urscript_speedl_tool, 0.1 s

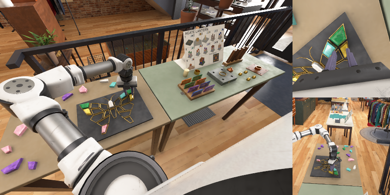R -109 522 479, 0 100 0, 100 0 5, 30. Base. Camera 575, 0 76 65, 100 0 0

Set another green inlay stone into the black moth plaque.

speedl(in_tool([-0.057, -0.246, -0.034, 0.01, -0.04, -0.52]), a=5)
rq_move(111)
set_base([0.000, 0.000, 0.00])
